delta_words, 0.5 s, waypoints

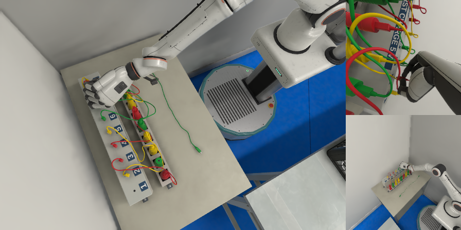R -272 710 322, -86 45 25, -31 -5 -95, 0, tips 24 52 154, 26 79 157, 9 64 89, -14 62 79, -31 60 72. Base. Camera 891, 7 95 31, 100 -7 0

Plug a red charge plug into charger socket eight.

R right 1 down 11 tipnear 2 tipleft 1 open 1t503523488i505477486m500500500r499499499l501500500 B500500500
